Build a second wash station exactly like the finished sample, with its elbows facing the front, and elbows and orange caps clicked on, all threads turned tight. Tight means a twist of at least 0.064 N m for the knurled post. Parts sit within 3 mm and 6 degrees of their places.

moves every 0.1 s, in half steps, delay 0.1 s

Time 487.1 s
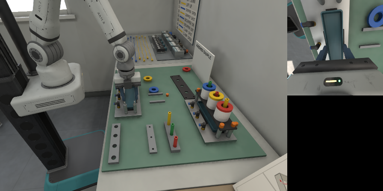C537 R479612394501600500600499507051e432473408

R501504502501496502500
R501506502500494500500
R501508502500494500500
R502506499
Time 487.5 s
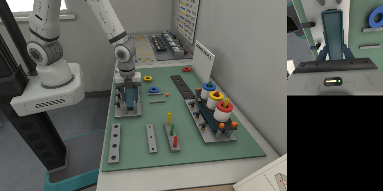C537 R479612395500600500600500509051e433474408

R502506499500500500500
R502506499500506500500
R500504500500508500500
hold
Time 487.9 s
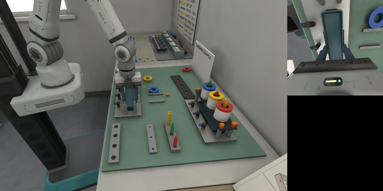C537 R480612395500600500600500508051e433474408

hold
R500506503
R499506506
R501506507
R500504510
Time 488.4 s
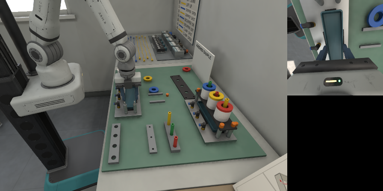C537 R479612395500600500600500506051e433474408

hold
hold
R499500506502498499500
R498498501503496500500
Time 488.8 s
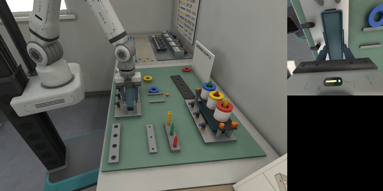C537 R479612395500600499600500506051e433474409

R498500497503494500500
R498502494
R499504496
R499506498500500500500
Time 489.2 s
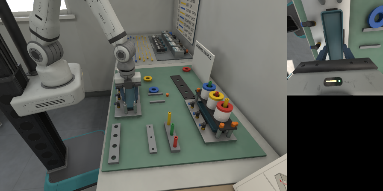C537 R479612394501600500600499509051e433474408

R499506498500502500500
hold
R500506500
R500504500500500500500
R501504502500498500500
R501506502
R501506502500498500500
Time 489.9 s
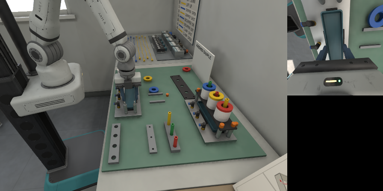C537 R479612394500600500600500509051e433474408

R504506502
R505504503
hold
R505506503
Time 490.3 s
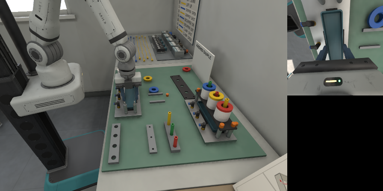C537 R480612394500600500600500510051e433474408

R507506502
R510506503
hold
R511504501
R510504500502500499500
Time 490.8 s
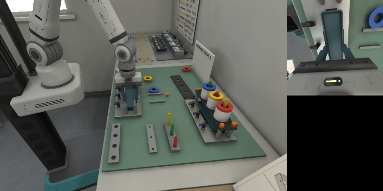C537 R480612395500600500600500509051e433474408

R506506498502502499500
R502504496502506499500
R499504496
R498502497500502500500
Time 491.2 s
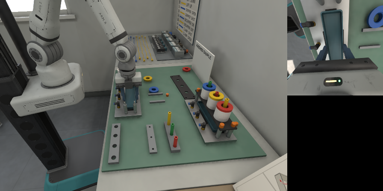C537 R480612395500600500600500508051e433474408

R494498499500496500500
R496498501500492500500
R498500501
R496504501
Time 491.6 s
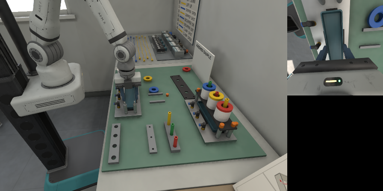C537 R479612394501600500600499509051e432473408

R496506501500502500500
R496508501500504500500
R497508500500504500500
R498506501501504502500
